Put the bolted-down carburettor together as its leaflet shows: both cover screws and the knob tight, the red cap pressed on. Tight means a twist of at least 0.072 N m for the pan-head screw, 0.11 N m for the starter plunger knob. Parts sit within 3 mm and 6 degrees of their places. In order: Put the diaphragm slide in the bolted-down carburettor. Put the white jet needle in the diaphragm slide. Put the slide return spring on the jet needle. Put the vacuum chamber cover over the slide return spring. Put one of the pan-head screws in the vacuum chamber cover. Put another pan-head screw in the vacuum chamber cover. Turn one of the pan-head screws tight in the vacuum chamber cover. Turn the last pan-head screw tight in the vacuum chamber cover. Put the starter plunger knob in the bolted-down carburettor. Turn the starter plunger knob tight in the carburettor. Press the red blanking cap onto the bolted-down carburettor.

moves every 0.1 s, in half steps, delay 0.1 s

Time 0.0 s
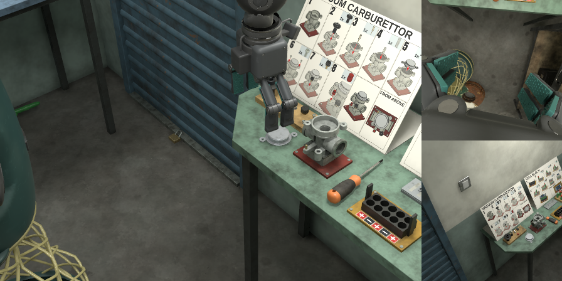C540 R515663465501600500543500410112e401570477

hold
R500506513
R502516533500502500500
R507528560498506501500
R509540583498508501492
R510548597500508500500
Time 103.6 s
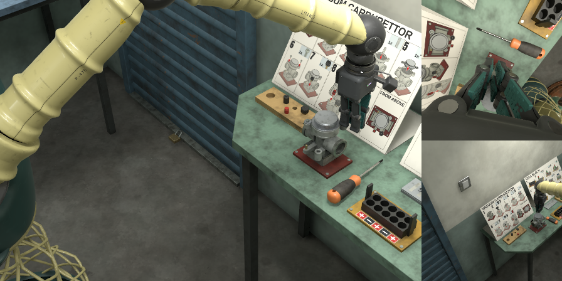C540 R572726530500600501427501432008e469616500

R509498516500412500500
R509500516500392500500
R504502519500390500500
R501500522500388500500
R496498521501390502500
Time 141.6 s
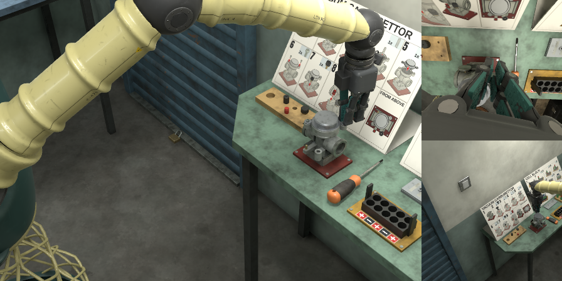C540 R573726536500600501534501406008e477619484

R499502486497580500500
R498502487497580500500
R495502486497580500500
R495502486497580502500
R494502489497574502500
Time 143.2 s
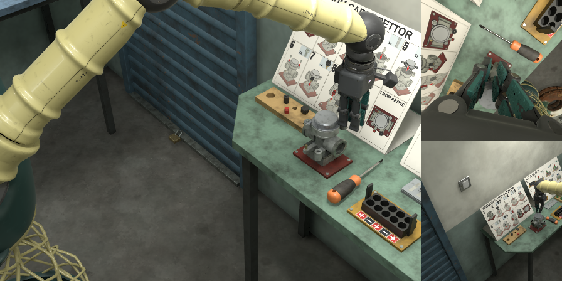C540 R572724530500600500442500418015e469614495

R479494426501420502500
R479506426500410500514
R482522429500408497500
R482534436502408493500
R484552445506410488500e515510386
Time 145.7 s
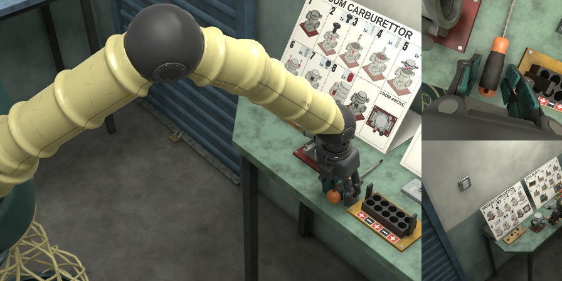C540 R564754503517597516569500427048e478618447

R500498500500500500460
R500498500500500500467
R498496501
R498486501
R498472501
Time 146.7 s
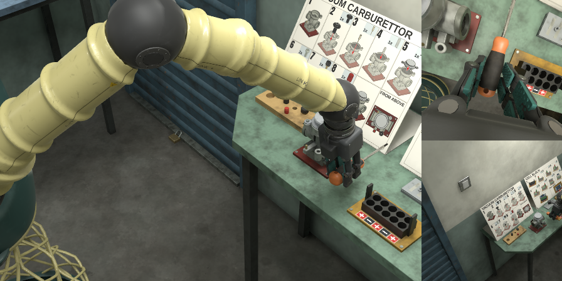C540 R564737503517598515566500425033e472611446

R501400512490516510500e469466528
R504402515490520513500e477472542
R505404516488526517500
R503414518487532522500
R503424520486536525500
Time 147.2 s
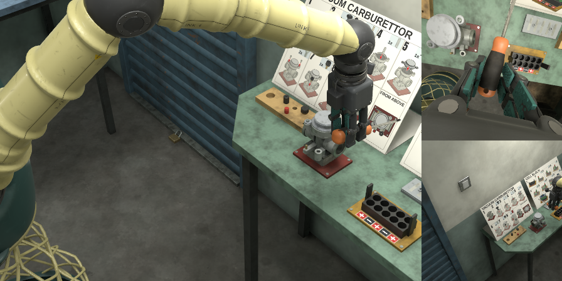C540 R565711506506600503551500414033e465602454

R502432523486542531500
R502438523488548537500
R504444525490550540500
R505448526494552542500
R505448526498552541500
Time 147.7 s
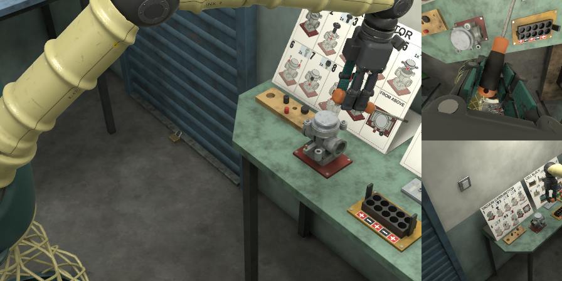C540 R566693512474597497511500401033e470608472

R503448528501552542500
R502446526507552542500
R503448528511554542500
R505454526515552541500
R504462529518552541500
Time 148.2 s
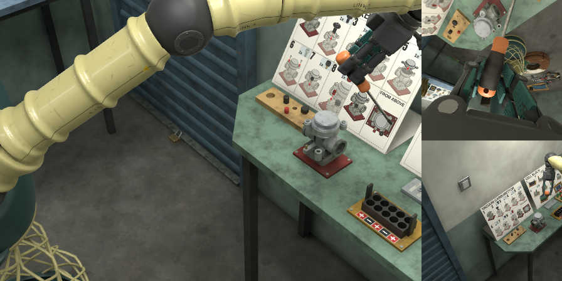C540 R567678520445580522463500407033e482624475

R507476530524552539500
R507488532529550538500
R507500530531548534500
R507512530531546532500
R506524525528540524500
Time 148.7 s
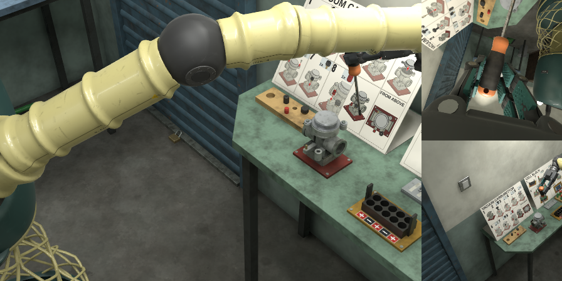C540 R569674528441550564426500432033e487631463

R506530521523532518500
R505534514516522511500
R502534509510514507500
R501530504
R500522500
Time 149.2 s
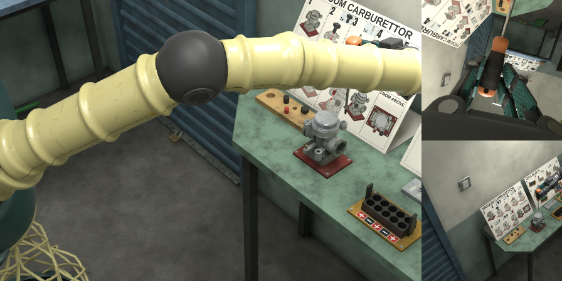C540 R570682532452530582414499450033e487631451

hold
R498502501
hold
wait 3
R497498502
hold
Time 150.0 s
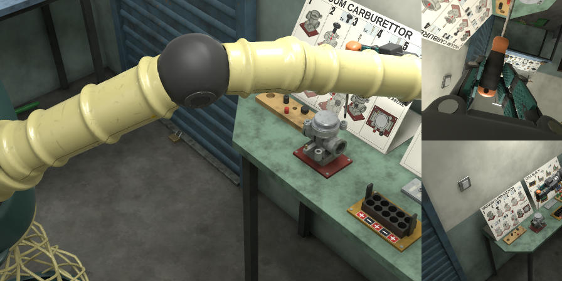C540 R570685532452531582413499450033e488632450

hold
hold
R500500500503500500500
R502504499
R503508498504502502500
R502508499
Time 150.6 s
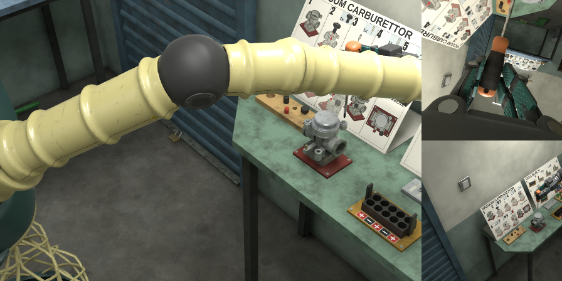C540 R570685532452530583414500450033e488633450

R498508501503500500500
R497506502
R498506501
R500506500
R498508501
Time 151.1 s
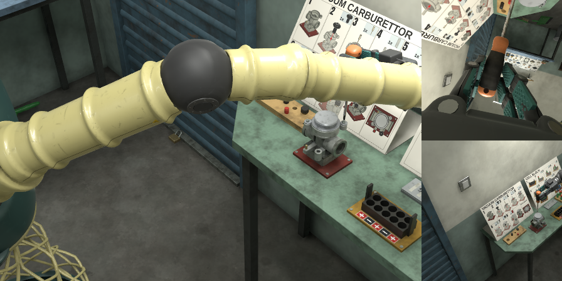C540 R570687532452528583413500450033e489634449

R498508501
R498506501
R498500501
hold
hold
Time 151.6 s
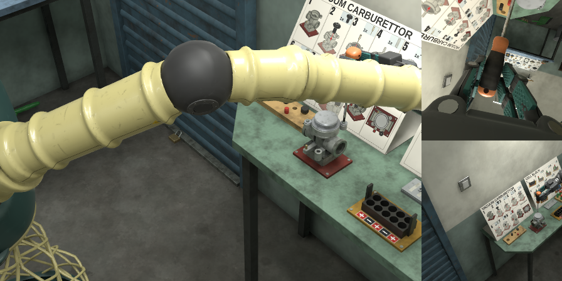C540 R570688532452528583413500450033e489635449

hold
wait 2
R501504502
R500506503500502500500
R500508503500510500500
R498508501500520500500
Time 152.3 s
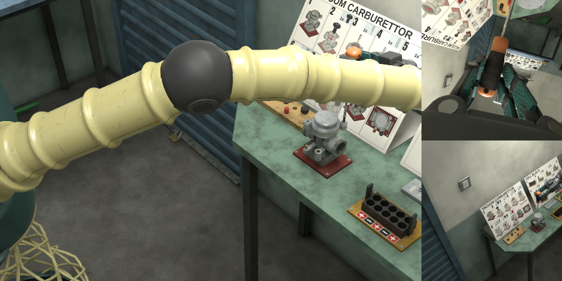C540 R570688532453528584413500451033e489635449

R499508498500524500500
R498506501497526500500
R498506501497526500500
R498506501497526500500
R500506500498526501500
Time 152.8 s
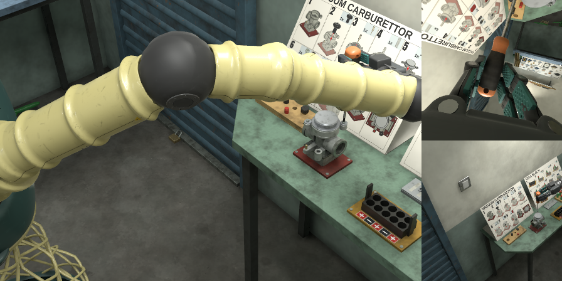C540 R570689532473528592404501472033e483626441

R499506498498524501500
R500506497498516501500
R502504499498506501500
R503498500498494501500
R504492502498488501500
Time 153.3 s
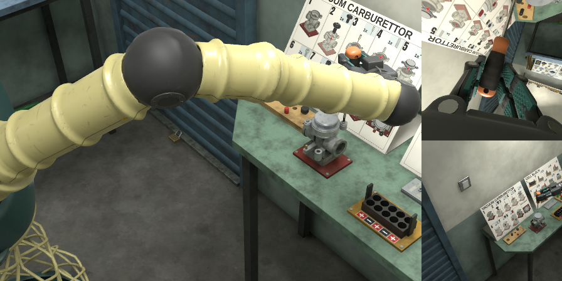C540 R570689532485527595401500484033e478621435

R500484503499490498500
R496476501
R497480500
R500488500
R501496502
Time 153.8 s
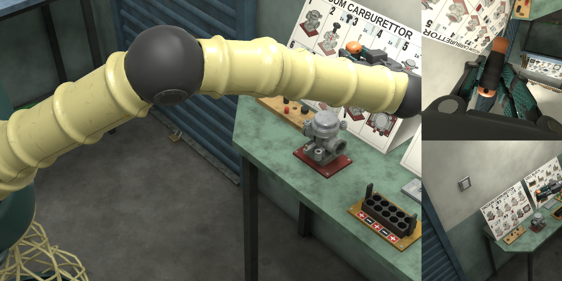C540 R570685532480528594402500479033e479621437

hold
hold
hold
R498494501
R498488501
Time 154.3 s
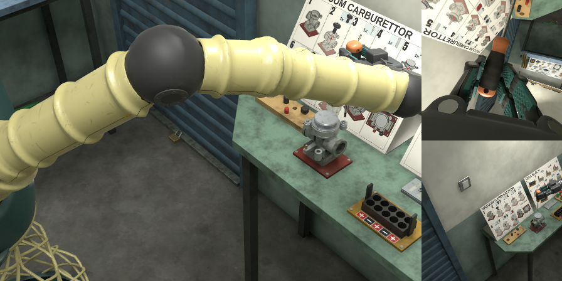C540 R570685532480528594402500479033e479621437

R491480502500502500500
R484476502500504500500
R470476503500508500500
R458478504501510502500
R442486506501514502500e450452467
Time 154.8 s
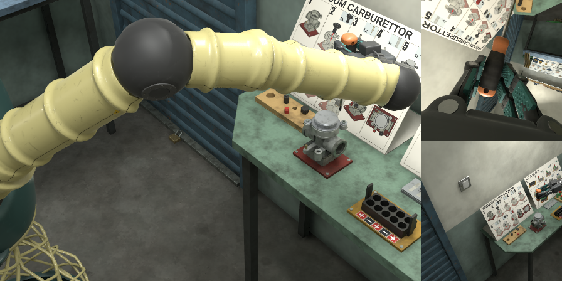C540 R565680532484528595401500483033e475616435

R430498507500516500500e444452462
R433508507500516500500e454464462
R446516505500512500500
R467522502500508500500
R481526502
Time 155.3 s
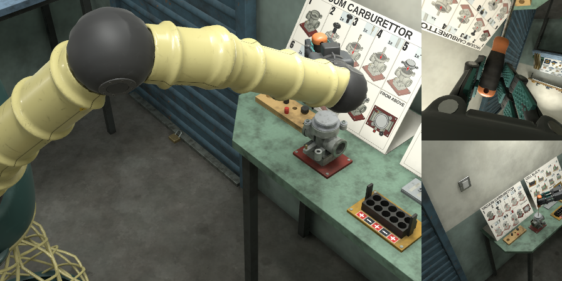C540 R550681534497527596400500497033e463606425

R491518502
R496514501500500500500
hold
hold
hold
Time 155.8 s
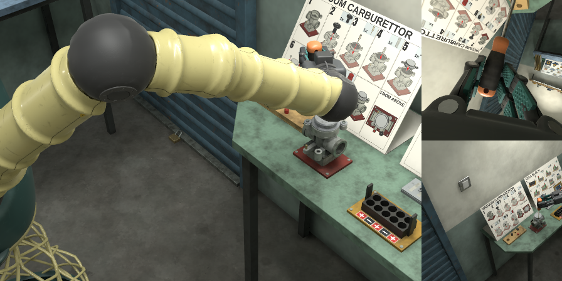C540 R548685534498527596400500498033e463607423

hold
R500500503
R498504501
R498508501
R498508501
R500508500
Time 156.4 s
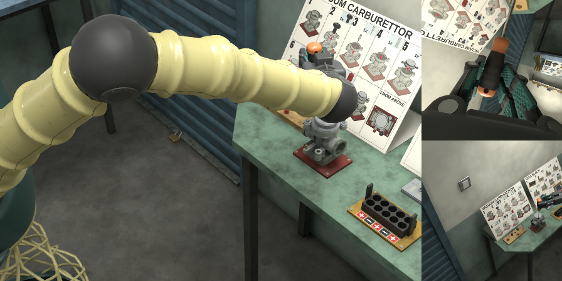C540 R548686534498527596400500498033e463608423

R500508500
R498506501
R498506501
R498506501
R498508501
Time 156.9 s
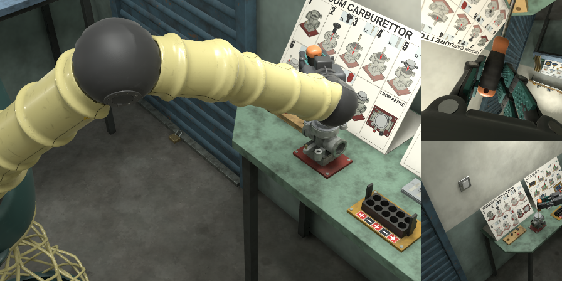C540 R548689534498527596400500498033e464609423

R501508502
R500500500
hold
hold
hold
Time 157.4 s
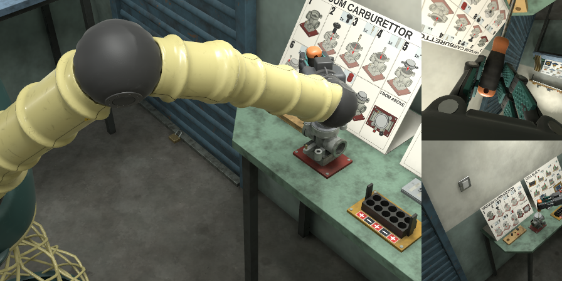C540 R548689534498526596400500498033e465609422

R500500503
hold
hold
R500504500
R500506503499502498500
R497508502499510498500
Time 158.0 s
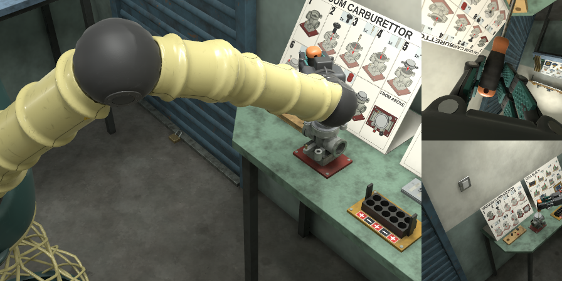C540 R548689534498527596400500498033e465609423

R497508502499518498500
R499508498500522500500
R500508503498524501500
R500506503498524501500
R500506503498524501500
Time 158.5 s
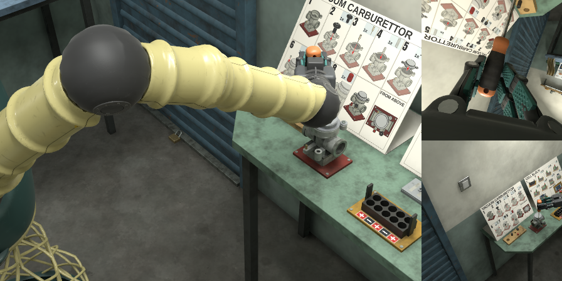C540 R547689534513527596401501513033e461608417

R502506499501524502500
R502506499501524502500
R498506501500524500500e499528451
R497506500500524500500
hold
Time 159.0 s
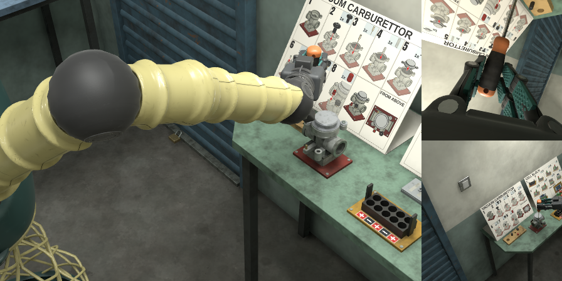C540 R547689535533527591406501534033e459612406

R500504497
R502498503498494501500e499494506
R501492502498488501500e498490511
R501484502498490501500e496486511
R500478500e491486504
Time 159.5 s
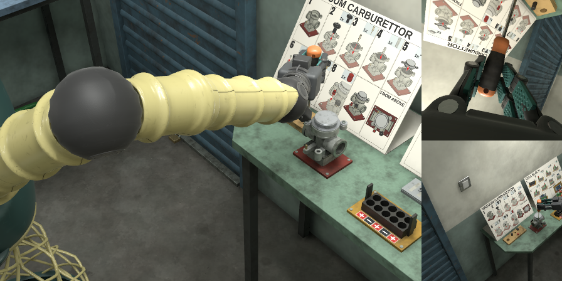C540 R547689534534527590406500535033e459614403

R498482501e491488504
R498490501
hold
R500498500
hold
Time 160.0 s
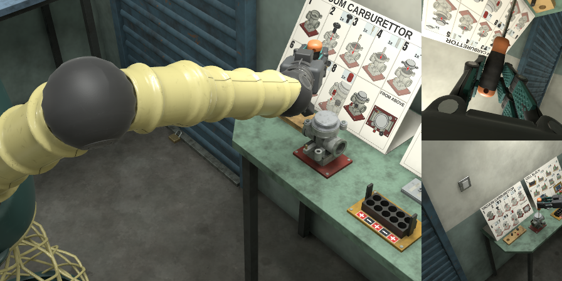C540 R547685534532527591406500533033e458612404

hold
R498492501
R497482500
R497472500497496500500
R499468498493490500500
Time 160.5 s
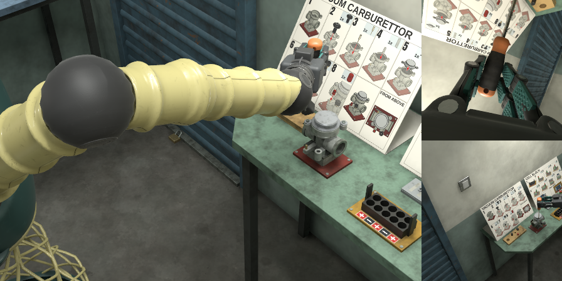C540 R547684534532527591406500533033e457611404

R501466494487480502500
R504466489481470504500
R508474484471460504500
R510482477465450504500
R513492478461446501500
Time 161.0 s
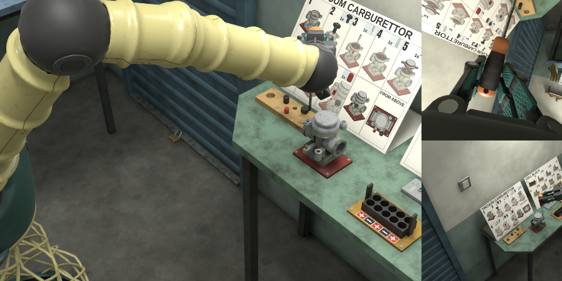C540 R548675531511541591401501512033e450595426

R514498475460444497500
R512506476462442493500
R509514476464440489500
R510526477468440487500
R512534476471440484500
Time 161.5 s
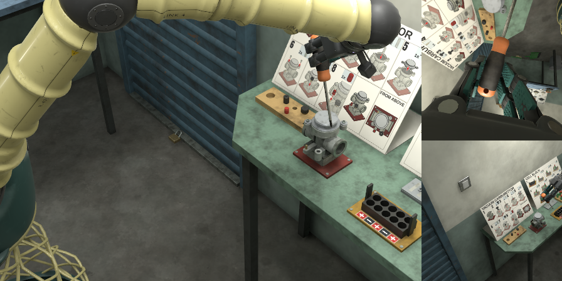C540 R551675524472570566408501461033e459597451

R513540478474440482500
R510542477476438478500
R509544478478438474500
R509544478481438472500
R510542477484438469500
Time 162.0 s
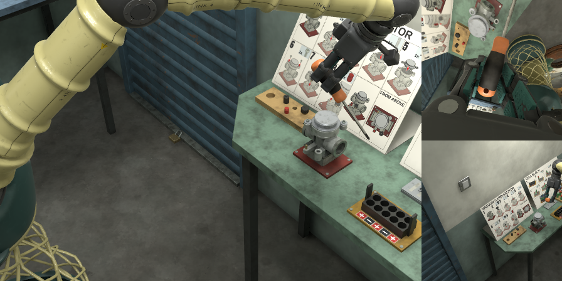C540 R554685518461588527443500418033e466604465

R513542478489438468500
R516540481492440469500
R513542480495440466500
R512542479499438466500
R513540480503440468500
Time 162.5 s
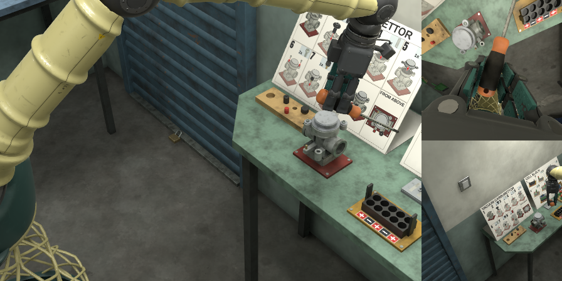C540 R558697512481598501496500400033e463601469

R513550480507444470500
R512562483508448471500
R511572484509454476500
R509580486510460480500
R509594486512464483500
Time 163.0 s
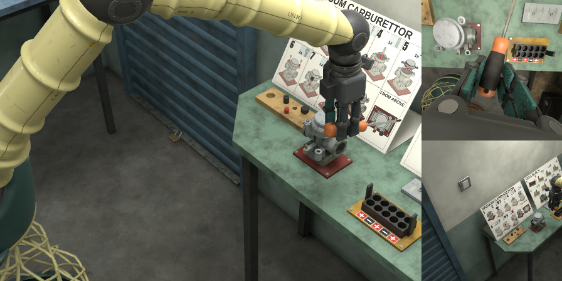C540 R561712507507600503544499410033e462599457

R509602486512468486500
R506602491509476488500
R502600493507480490500
R502586496505486494500
R500572497505492496500
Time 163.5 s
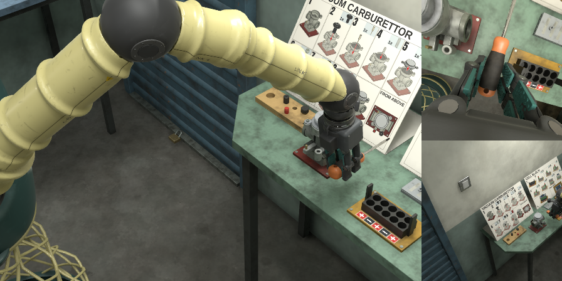C540 R564738503517598514566499425033e471609447

R500552500
R497534502
R497514502
hold
hold
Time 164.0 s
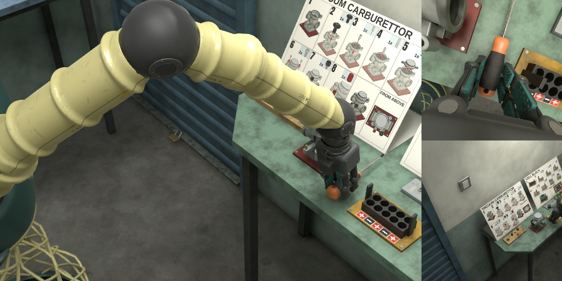C540 R564750503518597516568500427033e476615447

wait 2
R500502500
R500508500
R502514499502498499500
R502512499
R499508498
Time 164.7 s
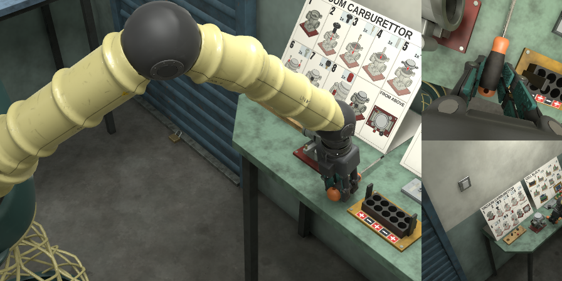C540 R564752503518597516569500427033e477617447

R498506501
R498506501
R500504500
R500500500
hold
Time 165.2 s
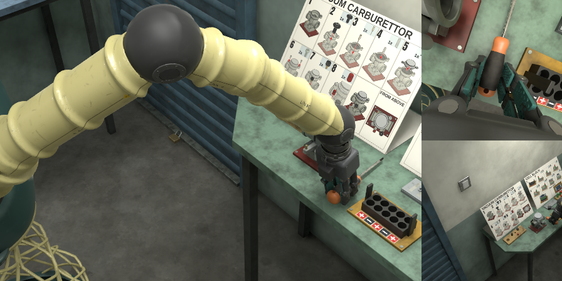C540 R564754503518597517569500428033e478618446

hold
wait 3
R498500501498502501516
R498498501
R501492502
R500482500
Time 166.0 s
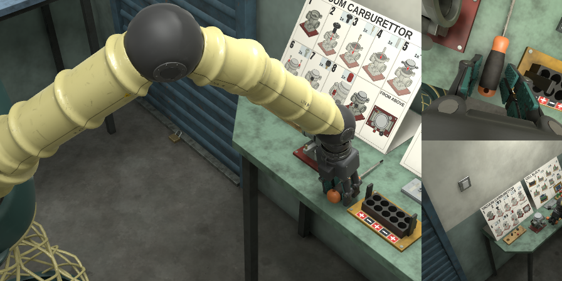C540 R564754503517597516568500427049e478617447

R500470500498500501500
R498460501496500505500
R498452501492500509500
R497448500488500514500
R498450501483500518500
